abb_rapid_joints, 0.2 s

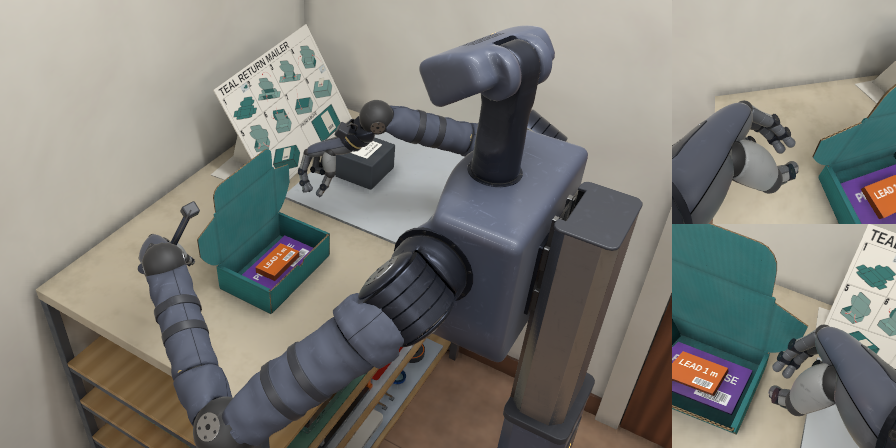R joints 26 51 -27 115 51 -67 47, 530 -217 965, 0 38 -92, 100 -1 -1, 16, tips 15 31 125, 24 62 126, 6 62 126, -10 40 66, -21 39 59. L joints 38 40 -37 99 59 -55 48, 603 132 984, 0 -64 -77, -100 0 0, 16, tips 15 -31 124, 24 -62 125, 6 -63 125, -10 -41 66, -21 -39 60. Torso joints 739. Base. Camera -250 896 1980, 42 -65 -64, -84 -55 0
T_ROB_R: MoveAbsJ [26.3,50.7,-27.1,115.0,51.1,-66.9,47.0], vmax, fine, tool0;
T_ROB_R: g_MoveTo 16.2;
T_ROB_R: Set_thumb [15.0,30.5,124.7];
T_ROB_R: Set_index [23.8,61.8,125.5];
T_ROB_R: Set_middle [6.1,61.6,125.6];
T_ROB_R: Set_ring [-10.0,40.2,66.2];
T_ROB_R: Set_little [-21.2,39.0,59.2];
T_ROB_L: MoveAbsJ [38.2,40.2,-36.5,99.1,59.2,-54.5,48.0], vmax, fine, tool0;
T_ROB_L: g_MoveTo 16.4;
T_ROB_L: Set_thumb [14.5,-31.1,124.0];
T_ROB_L: Set_index [24.1,-62.1,125.2];
T_ROB_L: Set_middle [6.3,-62.9,125.4];
T_ROB_L: Set_ring [-9.9,-40.5,65.8];
T_ROB_L: Set_little [-21.2,-39.2,59.5];
Set_torso [738.7];
Set_base [0.0,0.0,0.0];

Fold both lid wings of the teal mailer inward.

T_ROB_R: MoveAbsJ [24.9,52.9,-21.6,104.4,67.3,-57.9,35.7], vmax, fine, tool0;
T_ROB_R: g_MoveTo 11.4;
T_ROB_R: Set_thumb [15.0,33.1,124.2];
T_ROB_R: Set_index [23.8,60.5,125.5];
T_ROB_R: Set_middle [6.1,60.3,125.6];
T_ROB_R: Set_ring [-10.1,40.0,66.6];
T_ROB_R: Set_little [-20.9,39.0,59.3];
T_ROB_L: MoveAbsJ [38.7,39.3,-37.0,98.6,58.8,-54.8,48.2], vmax, fine, tool0;
T_ROB_L: g_MoveTo 16.7;
T_ROB_L: Set_thumb [14.6,-30.9,124.0];
T_ROB_L: Set_index [24.1,-62.3,125.2];
T_ROB_L: Set_middle [6.2,-62.9,125.5];
T_ROB_L: Set_ring [-9.9,-40.5,65.9];
T_ROB_L: Set_little [-20.9,-38.9,59.2];
Set_base [-0.1,0.0,0.0];
